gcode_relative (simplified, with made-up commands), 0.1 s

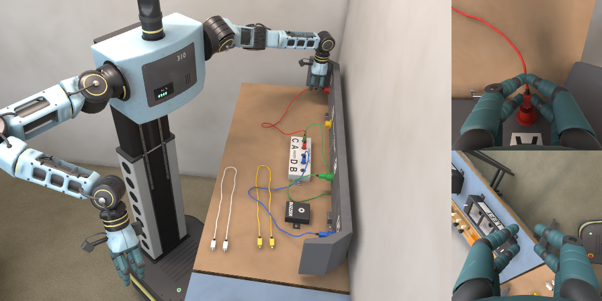R 412 -417 178, 38 -18 -91, -90 16 -41, 22, tips 19 -19 131, 19 19 131, -19 19 131, -19 -19 131. L 178 725 85, -4 -3 -100, -57 82 0, 0, tips 19 4 130, 19 -5 132, -19 -10 131, -19 12 131. Base. Camera 972 -635 1062, -53 53 -66, 71 70 -2

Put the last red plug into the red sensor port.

T1 G91 G1 X-0.3 Y-0.3 Z0.0 A0.0 B0.0 C0.0 S22.1
T2 G91 G1 X1.0 Y0.8 Z0.1
